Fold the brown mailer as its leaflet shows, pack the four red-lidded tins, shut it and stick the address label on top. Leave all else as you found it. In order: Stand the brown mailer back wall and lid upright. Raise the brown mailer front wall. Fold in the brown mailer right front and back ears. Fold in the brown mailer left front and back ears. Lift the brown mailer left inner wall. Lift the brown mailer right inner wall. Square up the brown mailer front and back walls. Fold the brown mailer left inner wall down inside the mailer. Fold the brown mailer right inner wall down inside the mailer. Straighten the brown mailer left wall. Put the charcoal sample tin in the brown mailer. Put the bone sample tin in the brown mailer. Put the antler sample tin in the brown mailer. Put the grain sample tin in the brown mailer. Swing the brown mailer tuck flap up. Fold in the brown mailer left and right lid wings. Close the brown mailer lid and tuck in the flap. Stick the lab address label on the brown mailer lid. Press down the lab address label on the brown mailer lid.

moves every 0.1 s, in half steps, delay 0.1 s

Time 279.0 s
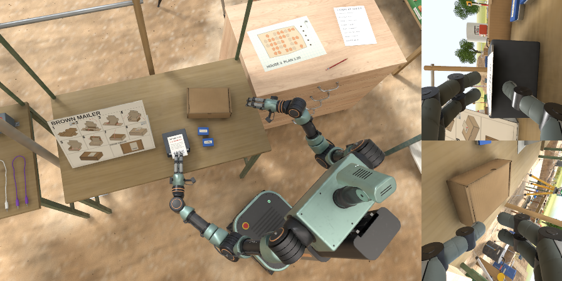C571 R568851417422554532442419497014t500484645i512515646m488515646e663864355 L482881357501507600500600493026t500522646i512479646m488479647e545858252

hold
hold
hold
Lt500495500i500504500m500505500
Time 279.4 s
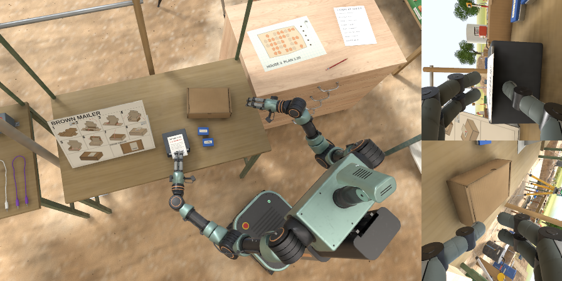C571 R568851417422554532442419497014t500484645i512515646m488515646e663864355 L482881359501507600500600493026t500522646i512479646m488479647e544858254

hold
Lt500495500i500504500m500505500
Lt500495500i500504500m500505500
Lt500495500i500504500m500505500
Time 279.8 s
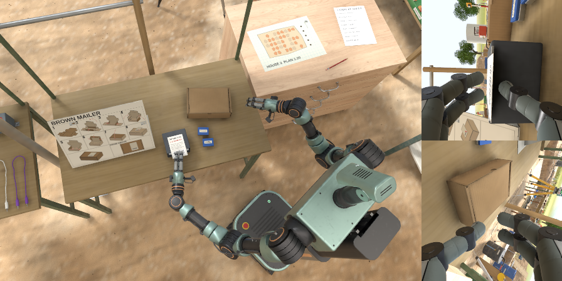C571 R568851417422554532442419497014t500484645i512515646m488515646e663864355 L482881359501507600501600493015t500516646i512484646m488485647e544858254

Lt500495500i500504500m500505500
Lt500495500i500504500m500505500
Lt500495500i500504500m500505500
Lt500495500i500504500m500505500
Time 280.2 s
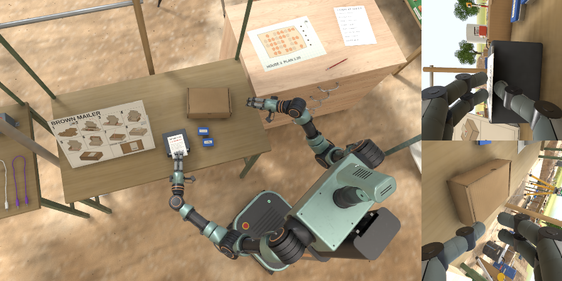C571 R568851417422554532442419497014t500484645i512515646m488515646e663864355 L482881359501507600500600493003t500510646i512488646m488491647e544858254

Lt500495500i500504500m500505500
Li500504501m500501500
Lt500500499i500504500
Lt500498499i500502500m500503499
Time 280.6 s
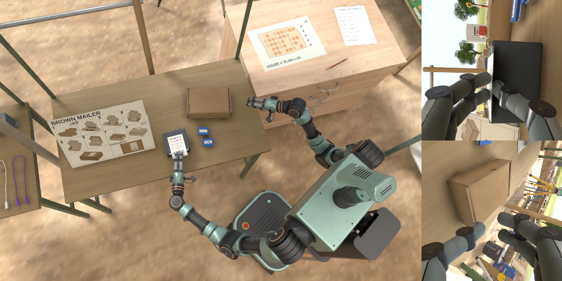C571 R568851417422554532442419497014t500484645i512515646m488515646e663864355 L482881359501507600500600493000t500507646i512491647m488492648e544858254

Lt500495498i500502499m500506498
Li500501499m500505498
hold
Li500502499
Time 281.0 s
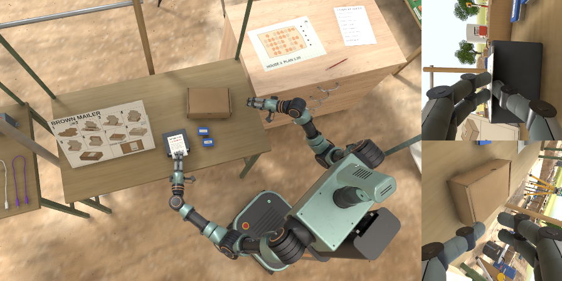C571 R568851417422554532442419497014t500484645i512515646m488515646e663864355 L482881359501507600500600493000t500507646i512492647m488492647e544858254

hold
hold
L504496491
L507490483
L509486478
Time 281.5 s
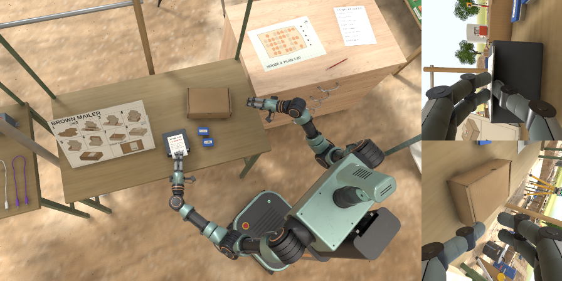C571 R568851417422554532442419497014t500484645i512515646m488515646e663864355 L482880358501507600500600493000t500507646i512492647m488493647e544858254

L509480473
L507468478
L505460484
L503450489
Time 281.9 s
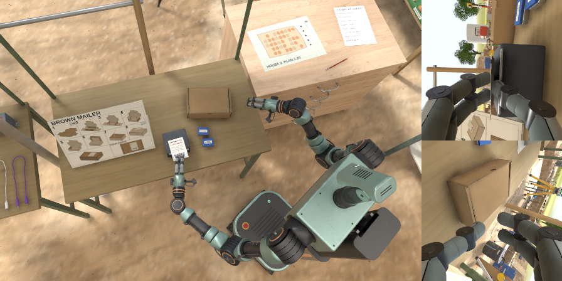C571 R569851417422554532442419497014t500484645i512515646m488515646e664864355 L484876354501507600500600493000t500507646i512492647m488493647e545858248

L504442491
L504430491m500502500
L504428491
L503450494
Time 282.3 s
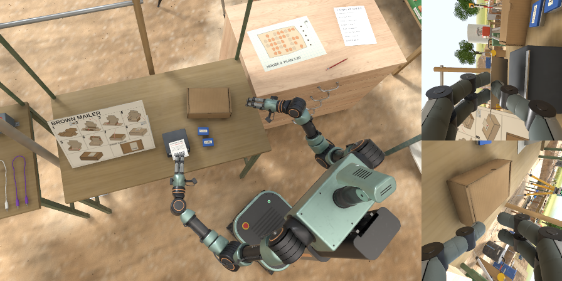C571 R568851417422554532442419497014t500484645i512515646m488515646e663864355 L484862352501507600500600493000t500507646i512492647m488493647e543857241

hold
hold
hold
hold
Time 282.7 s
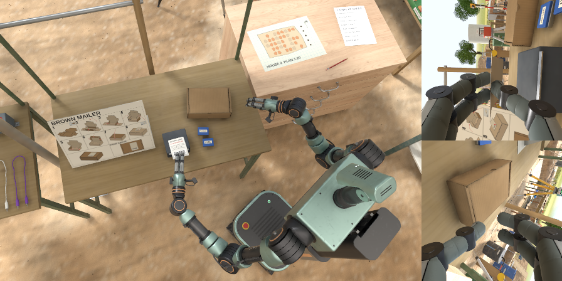C571 R568851417422554532442419497014t500484645i512515646m488515646e663864355 L484860352501507600501600493000t500507646i512492647m488493648e543856240

R460502527503494496500 L526494545501504502500
R419504556504486491500 L548494592500508500500
R394506573505482488500 L559494623499510498500
R393510576505482488500 L560496624497510499500
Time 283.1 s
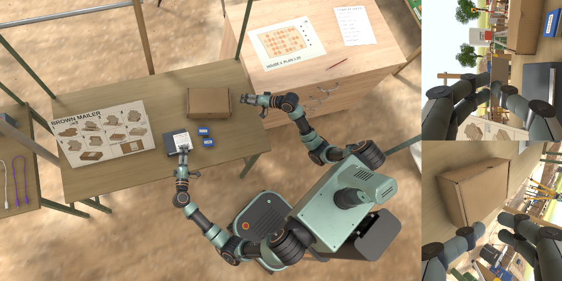C571 R558852424423557528439421492014t500484645i512515646m488515646e654862359 L490859363505507600500600493000t500507646i512492647m488493648e545859248

R399508570504482491500 L561494617498510501500
R403502564505482493500 L562490610500510500500
R408502561507484492500 L559492605499510498500
R414506556506486490500 L553494597499508498500
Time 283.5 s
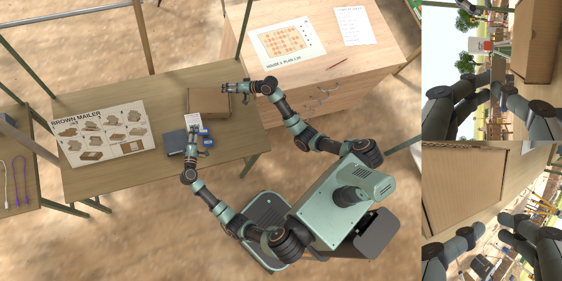C571 R537854438423561520436426481014t500484645i512515646m488515646e635850372 L502858388512507599500600493000t500507646i512492647m488493648e552859271

R434518543503490494500 L551494598499508498500
R464534526503494496500 L554494605498508501500
R489538510 L558492612498510501500
R501520502 L562492614500510500500
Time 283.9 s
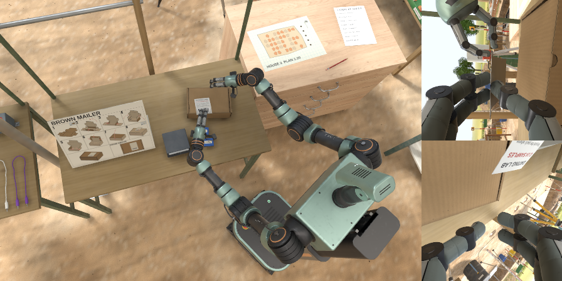C571 R525860446425564516434429475014t500484645i512515646m488515646e623837380 L513858409518508598500600492000t500507646i512492647m488493648e555853289

L553500597499508498500
L538516568499506498500
L520522535
R500498496
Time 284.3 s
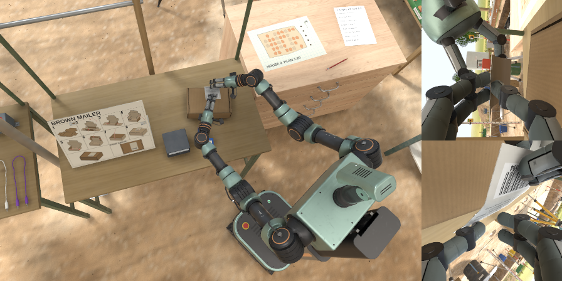C571 R525861447425564516434429475014t500484645i512515646m488515646e623837380 L523860428523508597501600492000t500507646i512492647m488493648e554841305

L502502499
hold
hold
hold
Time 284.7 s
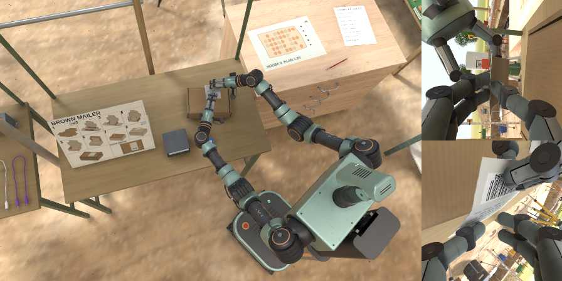C571 R525862446425564516434429475014t500484645i512515646m488515646e623837380 L523861429523508597501600492000t500507646i512492647m488493648e552838307

hold
R501496497 L502496495
L501494493
R500494496
hold
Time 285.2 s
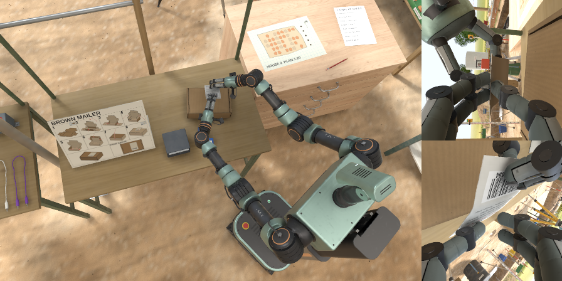C571 R525861446425564516434429475014t500484645i512515646m488515646e623837380 L523861428523508597501600492000t500507646i512492647m488493648e553839306

hold
R502498499 L503496496
R502500499 L503498496
R503504496 L503510494498502501500
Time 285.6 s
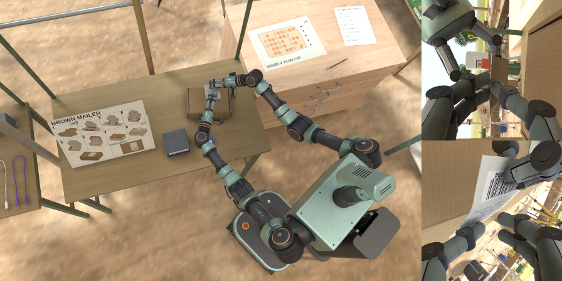C571 R525861446425564516434429475014t500484645i512515646m488515646e623837380 L523861428523508597501600492000t500507646i512492647m488493648e553839306

R503512496 L504522491496502500500
R503516496 L503530489496500500500
R503516496 L504530491496500500500
L503528492491500500500
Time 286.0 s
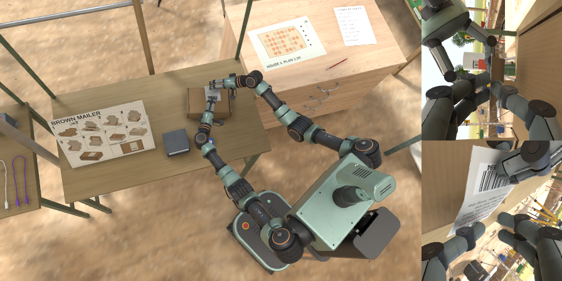C571 R525864446425564516434429475014t500484645i512515646m488515646e624838379 L523867427524511597501599489000t500507646i512492647m488493648e552838306

R503502496 L501520493488500499500
L501516493484500499500
L503516494482500500500
L503514494482500500500
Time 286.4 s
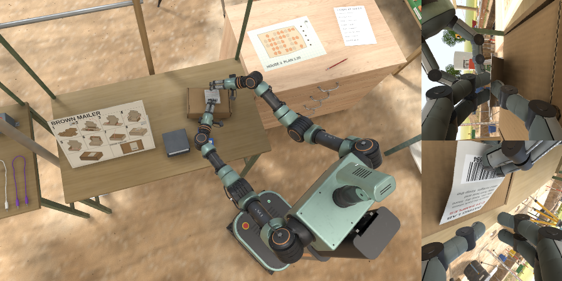C571 R525865446425564516434429475014t500484645i512515646m488515646e624838379 L523871426524521595501598479000t500507646i512492647m488493648e552838306

L503514494484500499500
L502506495488500499500
hold
Li500503498m500503498
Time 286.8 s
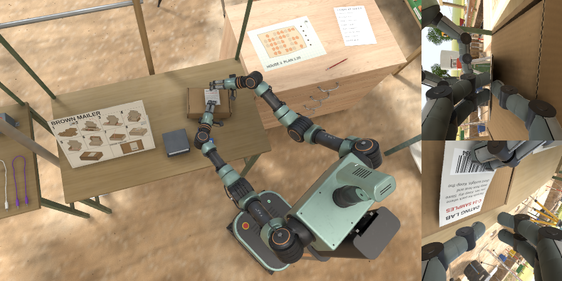C571 R525865446425564516434429475014t500484645i512515646m488515646e624838379 L523874426524528593501596470000t500507646i512492647m488493648e552838307

hold
hold
hold
R501514497
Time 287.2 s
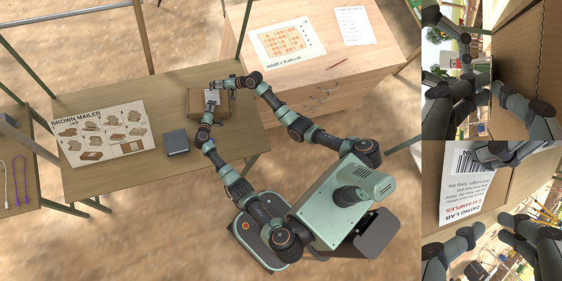C571 R525865446425564516434429475014t500484645i512515646m488515646e624838379 L523874426524528593501596470000t500506646i512492646m488493647e552838307

R501530497
R501538497
R501532497
R501526497
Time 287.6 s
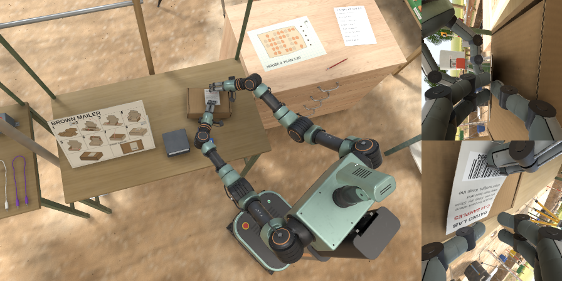C571 R525871446425564516434429475014t500484645i512515646m488515646e624838379 L523874426524528593501596470000t500506646i512492646m488493647e552838307

R501520497
R501518497
R501518497
R501520497
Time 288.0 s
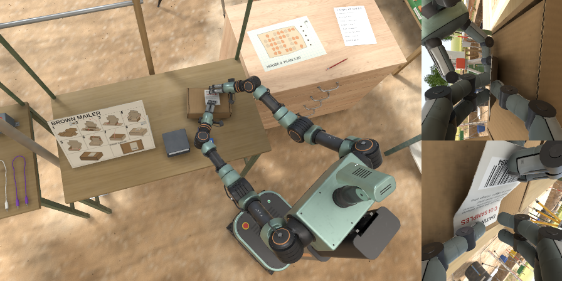C571 R525876446425564516434429475013t500485644i512515646m488515646e624838379 L523874426524528593501596471000t500506646i512492646m488493647e552838307

R503522496t500499501
Rt500495503
R503514496t500492504
Rt500490505
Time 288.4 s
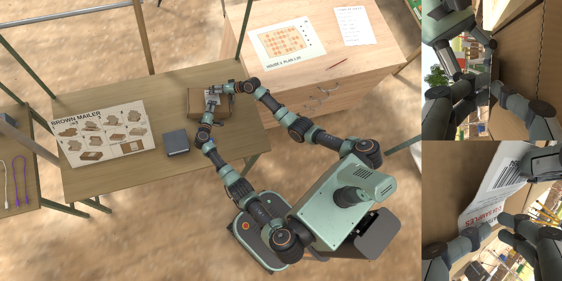C571 R525877446425563517434429475006t500491642i512515646m488515646e624838379 L523874426524528593501596471000t500506646i512492646m488493647e552838307

Rt500488505
Rt500486505 Lt500497498i500502499m500502499
Rt500485505 L500494500t500499500i500501500m500501500
Rt500483505 L501488502t500501500i500499500m500499500
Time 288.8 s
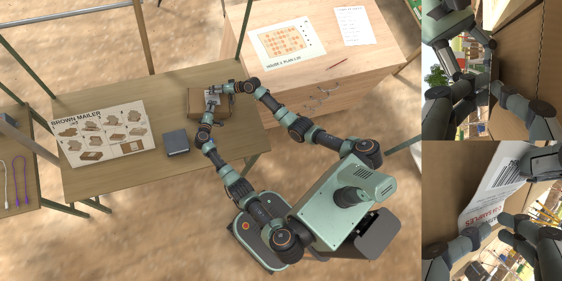C571 R525877446425564517434429475007t500491643i512515646m488515646e624838379 L523874426524528593501596471000t500507646i512492646m488493647e552838307

Rt500482506 L501488502t500502500i500498500m500497500
Rt500482506 L500490500t500503500i500496500m500496500
Rt500481506 L500492500t500504499i500495500m500495500
Rt500480505 L500492500t500513499i500488500m500489500
